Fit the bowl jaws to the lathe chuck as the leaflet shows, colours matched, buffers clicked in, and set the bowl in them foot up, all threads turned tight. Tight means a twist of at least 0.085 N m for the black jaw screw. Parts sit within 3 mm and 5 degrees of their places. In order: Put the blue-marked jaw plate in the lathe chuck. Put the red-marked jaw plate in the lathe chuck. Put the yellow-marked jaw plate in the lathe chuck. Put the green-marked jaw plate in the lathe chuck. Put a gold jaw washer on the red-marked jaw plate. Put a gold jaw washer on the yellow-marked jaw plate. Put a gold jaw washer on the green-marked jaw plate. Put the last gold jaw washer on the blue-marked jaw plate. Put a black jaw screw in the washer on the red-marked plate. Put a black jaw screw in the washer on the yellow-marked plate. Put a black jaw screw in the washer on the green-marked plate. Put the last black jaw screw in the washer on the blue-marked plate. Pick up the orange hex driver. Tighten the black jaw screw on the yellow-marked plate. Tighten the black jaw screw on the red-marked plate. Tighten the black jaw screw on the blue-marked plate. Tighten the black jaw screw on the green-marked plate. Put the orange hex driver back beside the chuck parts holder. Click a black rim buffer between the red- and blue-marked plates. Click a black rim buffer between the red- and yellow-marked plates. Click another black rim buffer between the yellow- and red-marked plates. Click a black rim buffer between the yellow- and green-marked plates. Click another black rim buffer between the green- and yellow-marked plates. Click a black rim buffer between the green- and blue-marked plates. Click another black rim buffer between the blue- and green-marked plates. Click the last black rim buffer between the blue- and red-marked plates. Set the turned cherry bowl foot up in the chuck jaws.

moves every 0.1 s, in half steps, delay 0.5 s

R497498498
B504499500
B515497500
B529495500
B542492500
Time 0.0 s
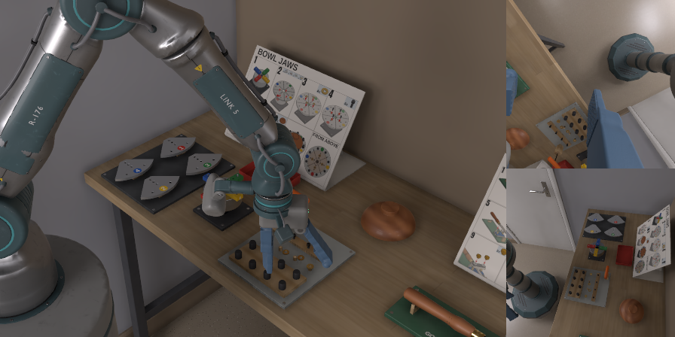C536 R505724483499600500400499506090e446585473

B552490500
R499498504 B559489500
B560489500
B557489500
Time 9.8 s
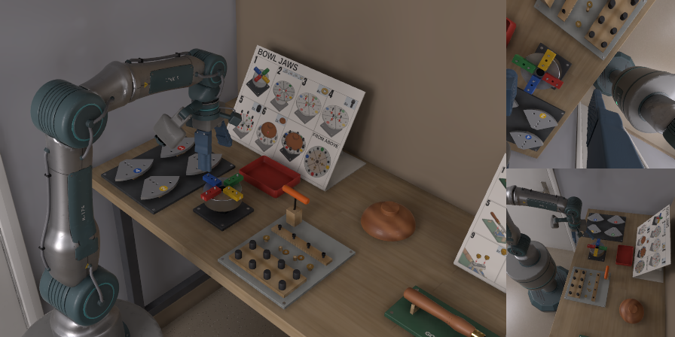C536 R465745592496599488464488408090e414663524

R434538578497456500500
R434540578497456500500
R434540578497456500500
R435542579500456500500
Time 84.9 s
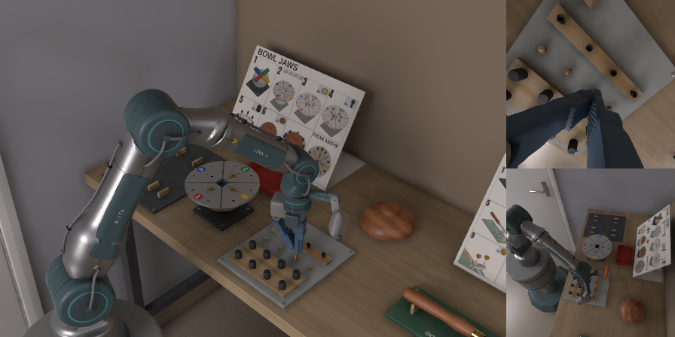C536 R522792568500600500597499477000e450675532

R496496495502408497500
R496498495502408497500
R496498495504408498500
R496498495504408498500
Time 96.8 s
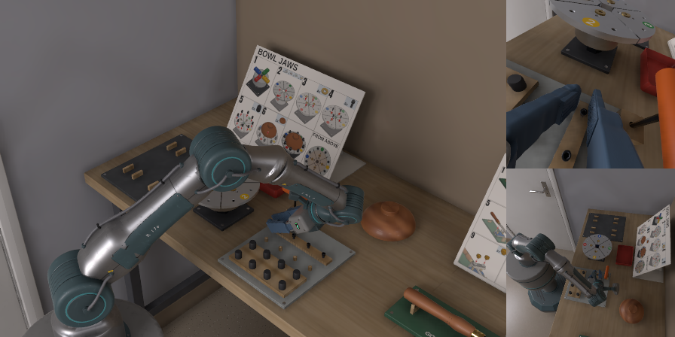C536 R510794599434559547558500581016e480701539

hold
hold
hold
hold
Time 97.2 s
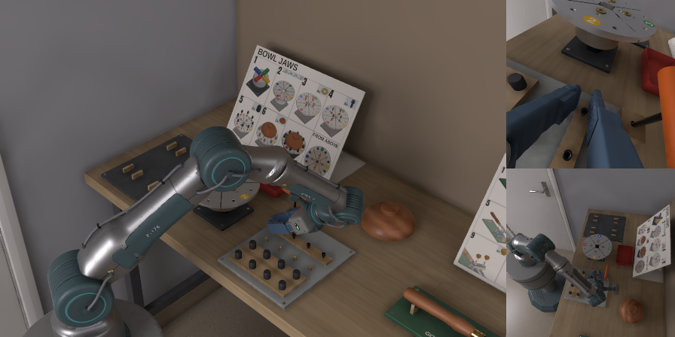C536 R510795598434559547558500581016e480701539

hold
R498474499
R496446499
R487428501
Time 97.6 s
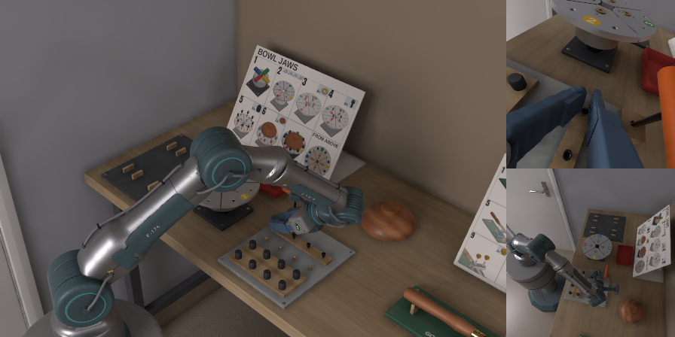C536 R510795598434559547558500581008e480701539

R474424506
R452424515503498500500
R429428523503496500500
R412438530504494498500
R402450533504494498500
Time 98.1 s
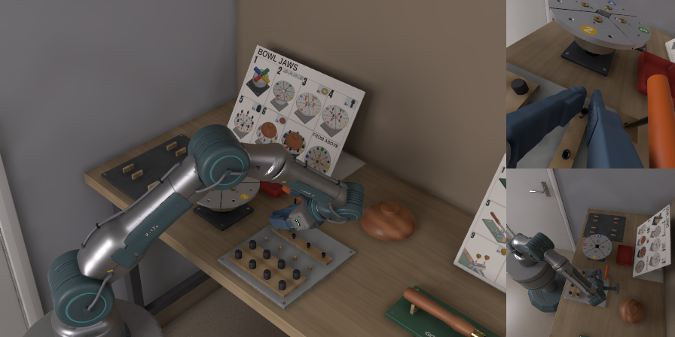C536 R509788599435559547559500581008e476696538

R396462533504494498500
R396470533504494498500
R399482533
R409494530504496501500
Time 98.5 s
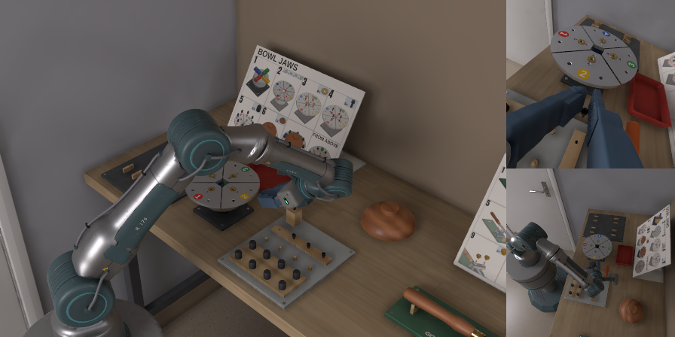C536 R500774602435559547558499582008e467688538

R432506522
R456512513503498500500
R479508505
hold
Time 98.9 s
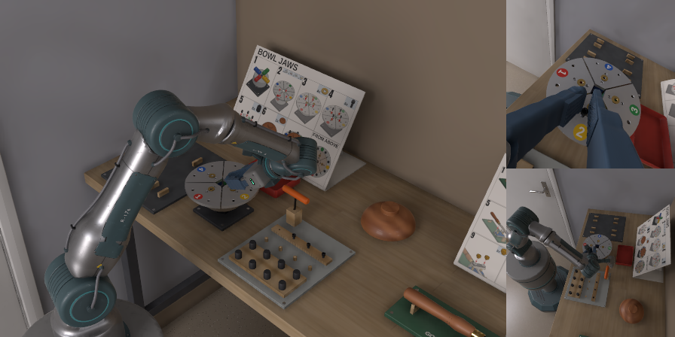C536 R479766609434559546554495584008e452678538

hold
R503506500493500502500
R504514501486500505500
R504514501489500505500
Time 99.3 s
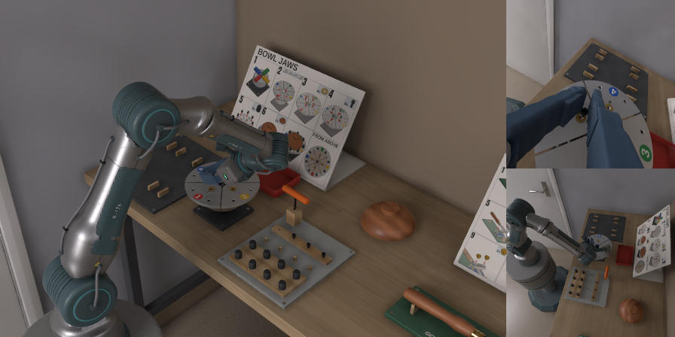C536 R464767614433558546552493585008e444674539

R501510498
R498506496
R497506498
hold
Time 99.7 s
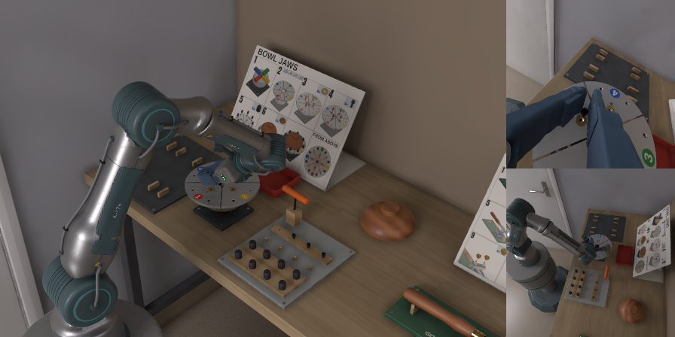C536 R464768614433559545553495585008e445675539

R498500499
hold
R497498498
R497500498
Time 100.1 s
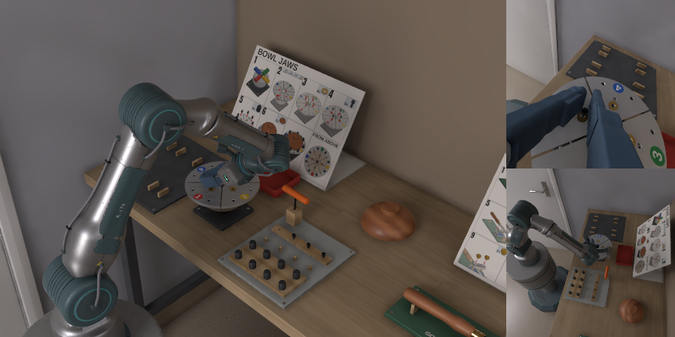C536 R465771615431559542552500585008e447676541

hold
R497500498
R497502498
hold
hold
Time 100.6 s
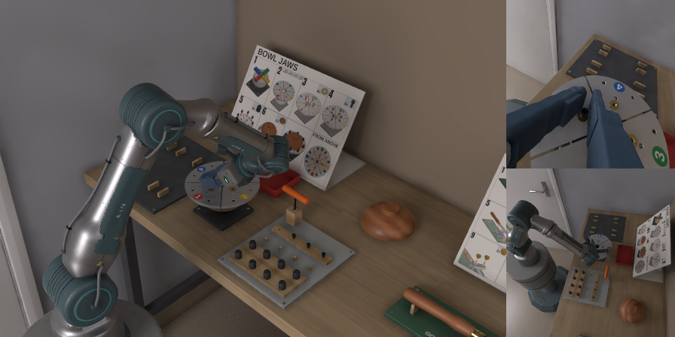C536 R464772615432559542553500585008e447677542

R498496499
hold
hold
R498500499
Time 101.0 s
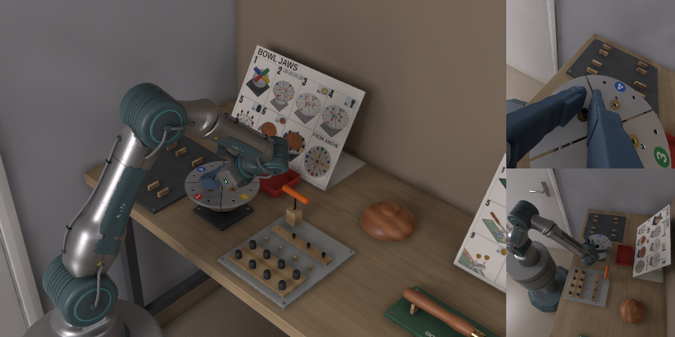C536 R464773615432559542553500585008e447677542

R498504499500500500510
R497502498500500500506
hold
hold
R498498496
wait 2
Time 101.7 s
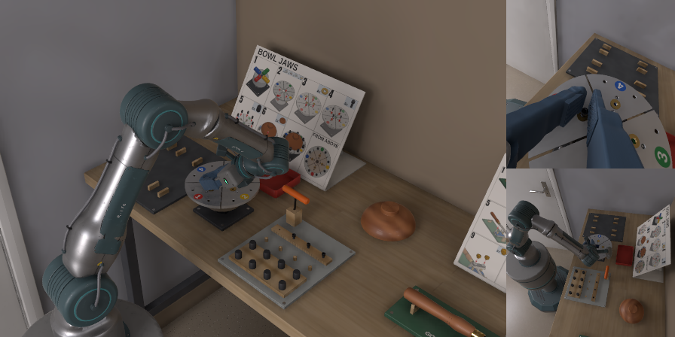C536 R464773615431559542553501585013e448677542

R498480496
R501466496
R513466489500504500500
R530480482500508500500
R555494468502514501500
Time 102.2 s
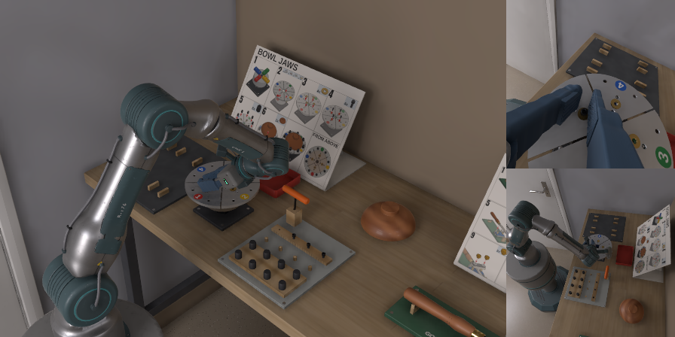C536 R464773615431559542553500585014e448677542

R575506458503520502500
R587514452502524504500
R592520448503524502500
R592522448502526501500
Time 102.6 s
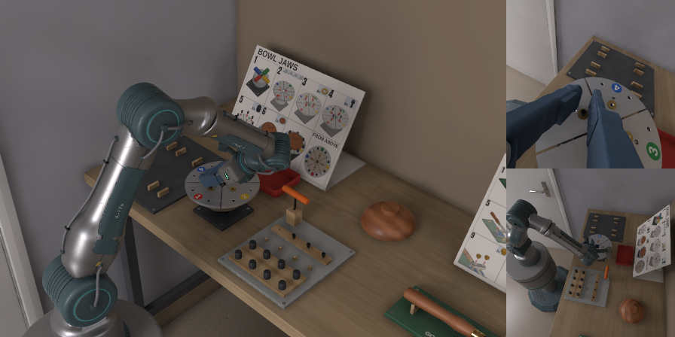C536 R468768613433560544555501584014e447676539

R592524448502526501500
R592526448502526501500
R594530449502524501500
R592530448503524500500
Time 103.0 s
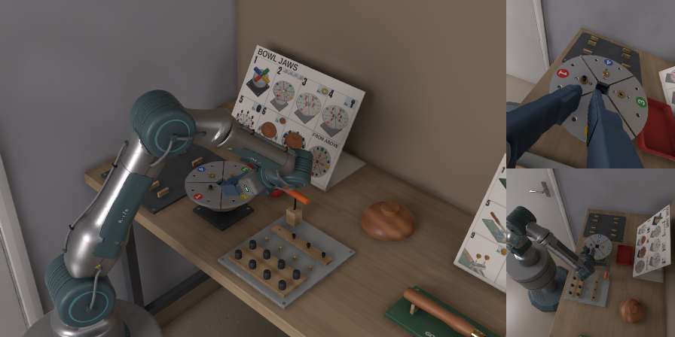C536 R486771604439557555568500574014e455678534

R591532450503526500500
R586534454503524500500
R577536459502522501500
R555532468502516501500
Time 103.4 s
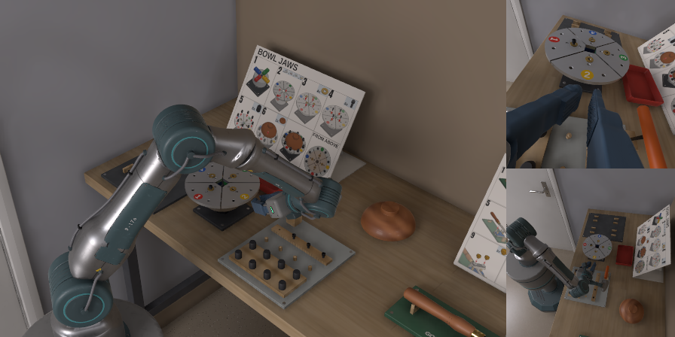C536 R504776594448555565579501561014e463682529

R533526479501510498500
R514514491501506498500
hold
hold
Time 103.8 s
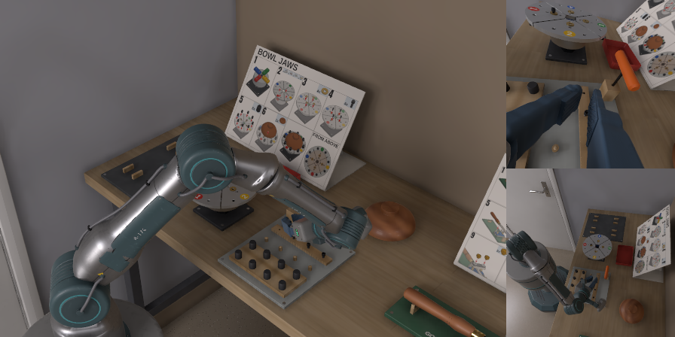C536 R523784584460553574588500547014e473689523

hold
R499504504
R500512510
R501520508
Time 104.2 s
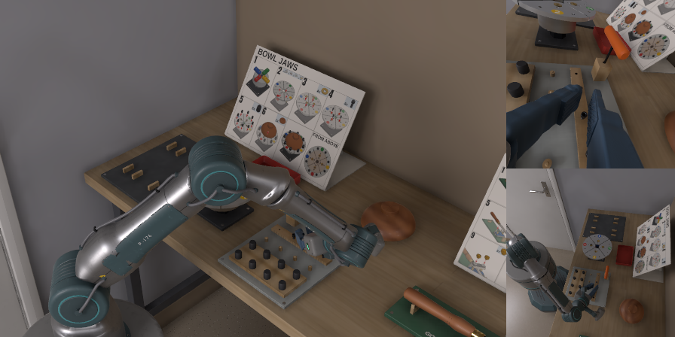C536 R530789581465553578591500541014e479694520

R499522502
R497518498
R494510498
hold
R497500498
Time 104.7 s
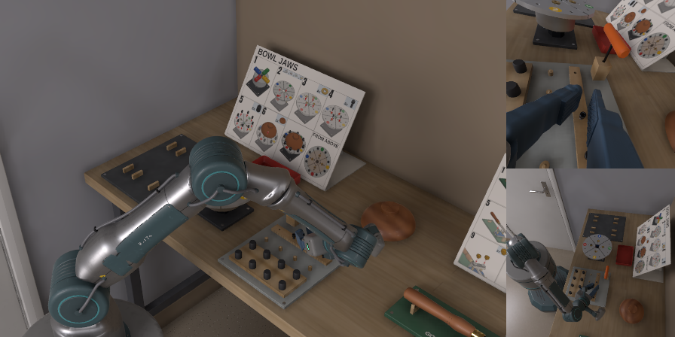C536 R530791582465553577591500541014e480696521

hold
R498498499500500500486
hold
hold
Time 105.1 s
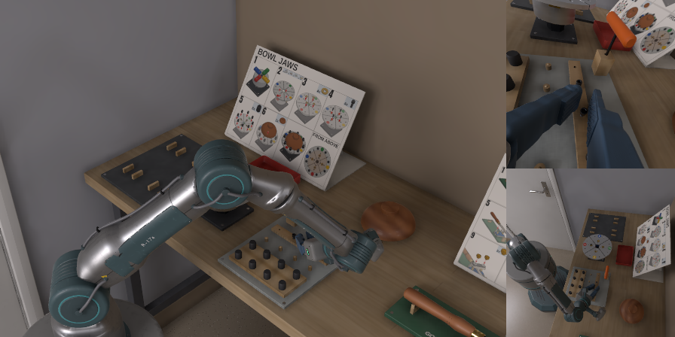C536 R530794582465553578591500541014e481697521

hold
hold
hold
hold
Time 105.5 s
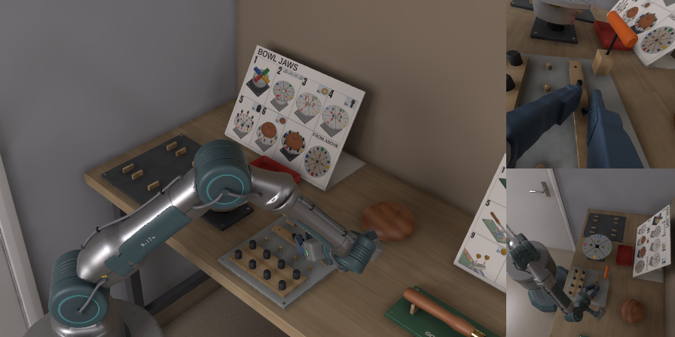C536 R530794582465553578591500541014e481697521

hold
R498482499
R496466499
R485454507
R470448518
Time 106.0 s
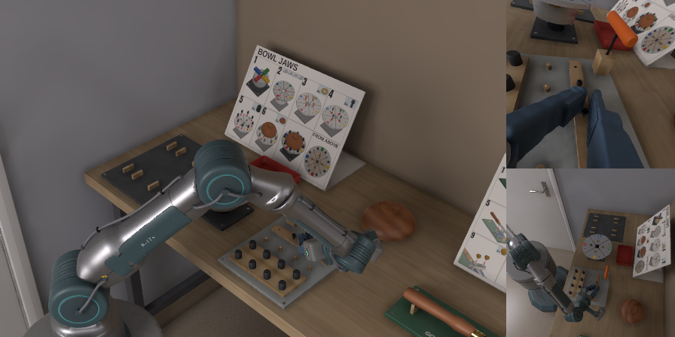C536 R530794582465553578591500541008e481697521

R448446534
R433444545501500498500
R422448552
R418452554501498498500
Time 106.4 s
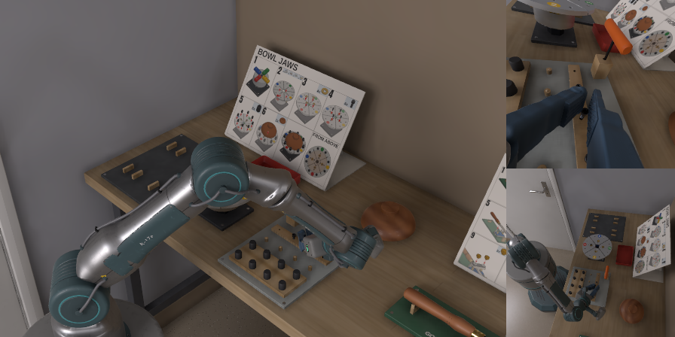C536 R529789583465553578591500541008e478694521

R414456556
R414458556
R413462558503500500500
R415466559
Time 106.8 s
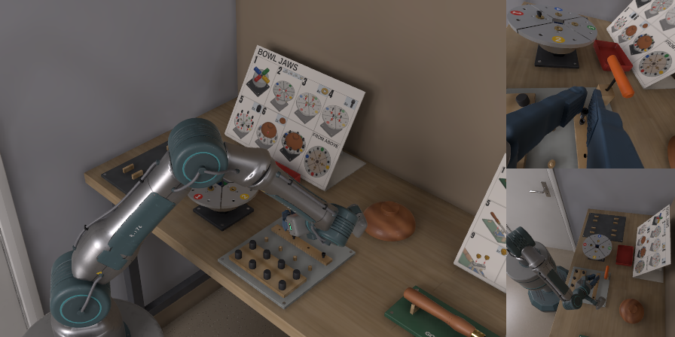C536 R516778592466553578591499540008e466683524

R418472554501500498500
R425480549
R443492538
R464502523503498500500
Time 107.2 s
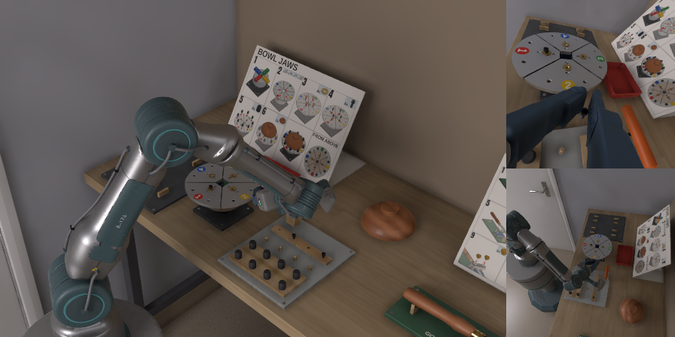C536 R500771603466553578591499541008e455677527

R483504510
hold
hold
hold
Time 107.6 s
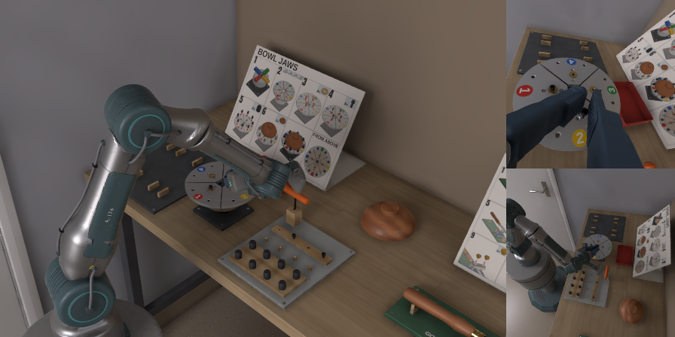C536 R484766615467553578591497541008e442671529

R501504496
R502512494498500499500
R502512494
R500508497
R498506499
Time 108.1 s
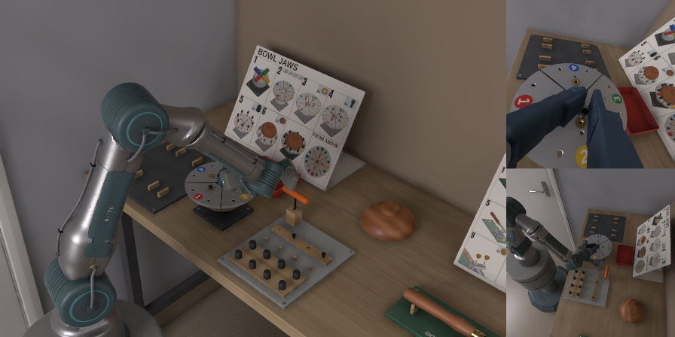C536 R481767617466552578591497541008e441670530

R497506498
R497506498
hold
R498502499
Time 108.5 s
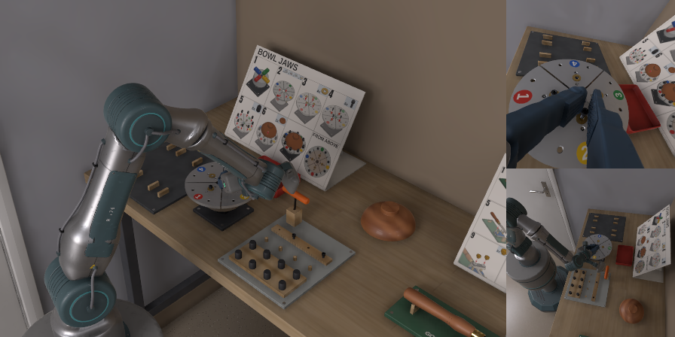C536 R481770616466553578591497541008e442671531

hold
R498500499
hold
hold
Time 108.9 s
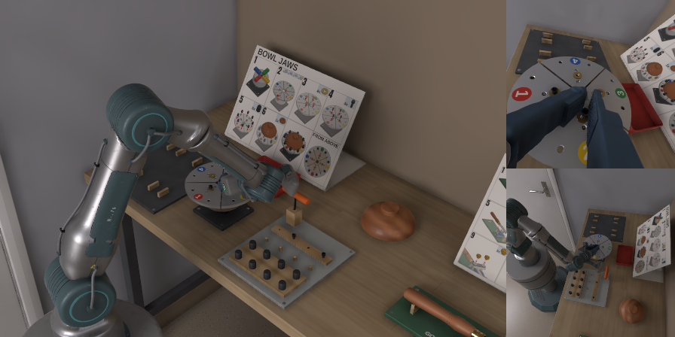C536 R481772616466553578591497541008e443672532

R498500496
R498504496500502500510
R497502498500502500506
R497500498
hold
R495498496
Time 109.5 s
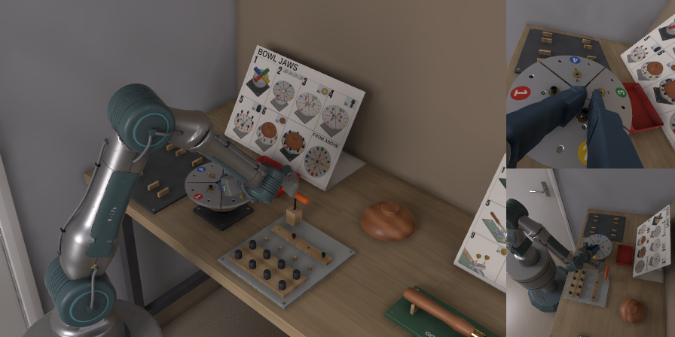C536 R481772616466553578591497541008e443672532

hold
hold
R495484496
R498470496500498500503
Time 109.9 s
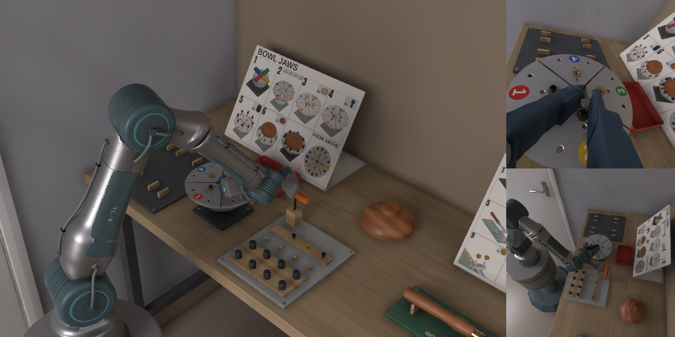C536 R482773617467553578591497541014e443672532

R511470488
R527482480498500499500
R548500465497500500500
R566514454497500500500
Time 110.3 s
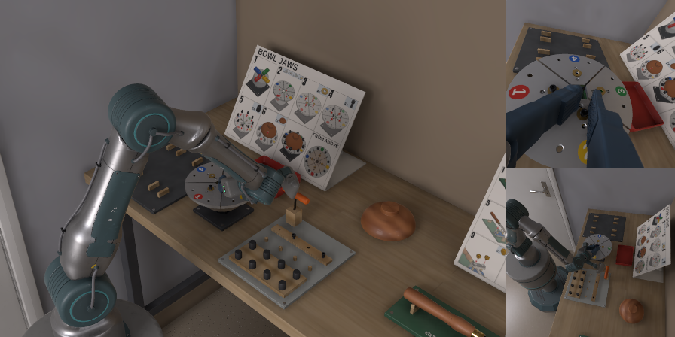C536 R481772616467553578591497541014e443672532

R580528444496500499500
R582536441496500499500
R582540441496500499500
R581542443494502501500
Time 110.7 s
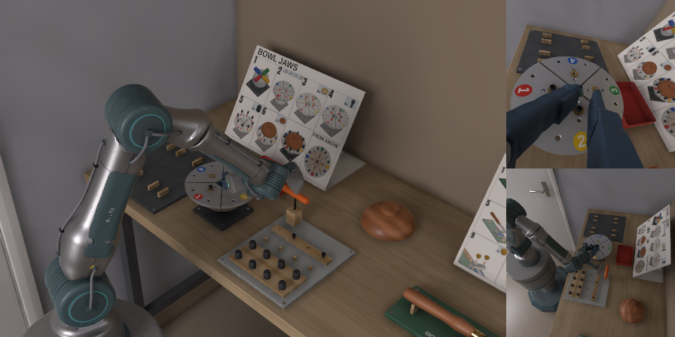C536 R487769612467554577591497541017e444672530

R576546447494502501500
R565546451496500499500
R548540465
R528532478
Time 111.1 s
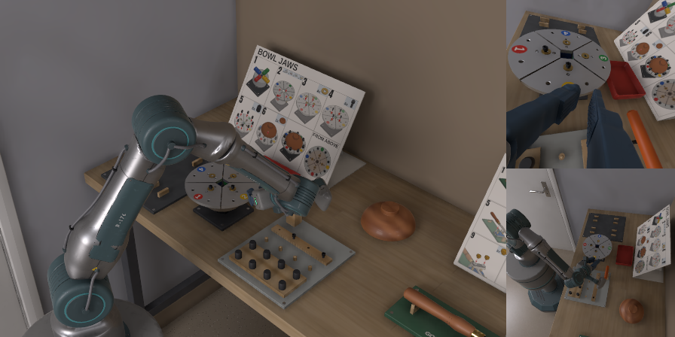C536 R505776601466556576591498542017e458678528

R511516491498502499500
R501504496
hold
hold
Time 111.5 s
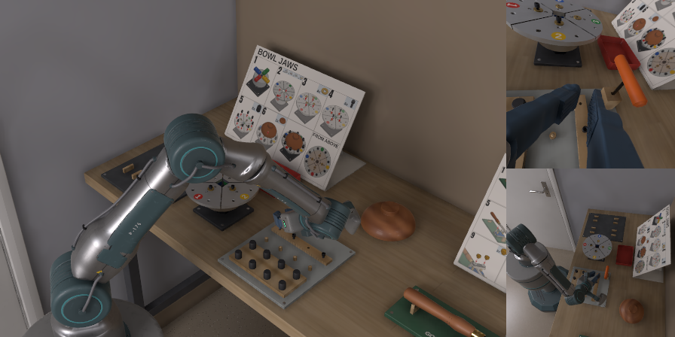C536 R519786591466558574591500542017e470687526

R499504504
R501512508
R501520506
R499522502
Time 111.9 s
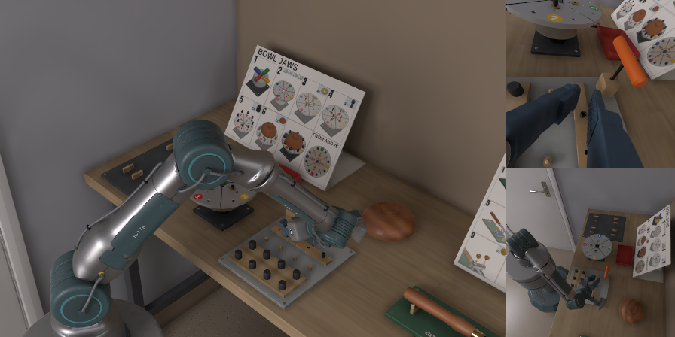C536 R521789590467559574591500541017e472689525

R497518498
R495512496
R497504498
hold
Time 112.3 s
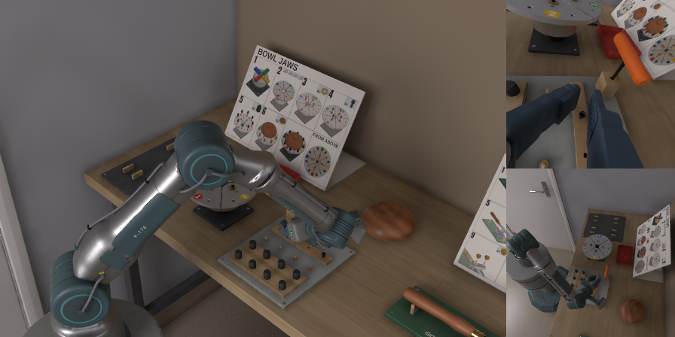C536 R521792591467559574591500541017e473690526

R497498498500500500483
hold
hold
hold
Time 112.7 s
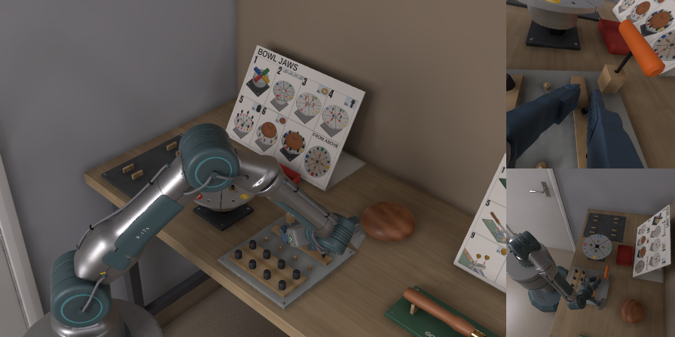C536 R521795591467559574591500541017e475691527

hold
hold
R498484499
R497466500
R489446509
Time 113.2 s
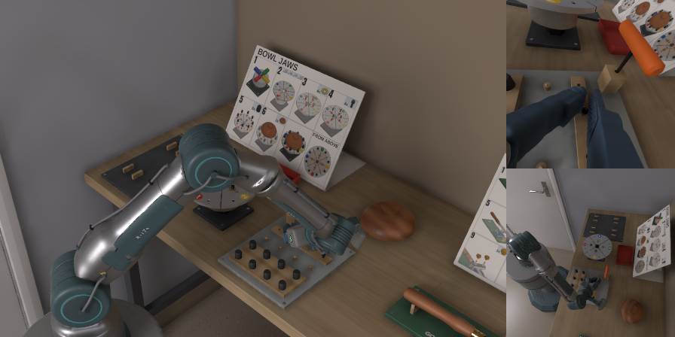C536 R521795591467559574591500541008e475691527

R476438520
R460432538501498498500
R447432553502498497500
R434438563502500497500
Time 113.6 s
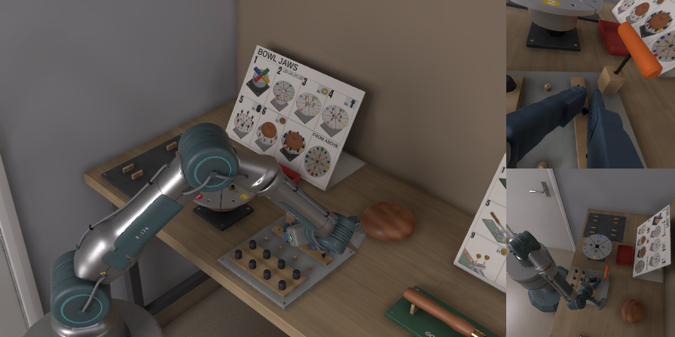C536 R521793591467559574591500541008e474691526

R429446567502500497500
R428452569502500497500
R428458571502500497500
R425464572502500497500
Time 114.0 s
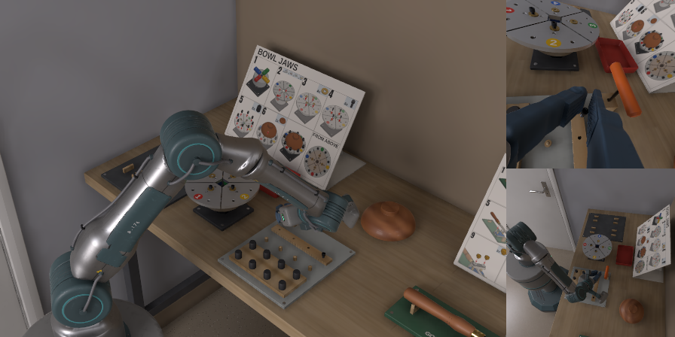C536 R515780597467559574591499541008e466684527

R425470572504500498500
R430480565504500498500
R439490557
R458504541501500498500
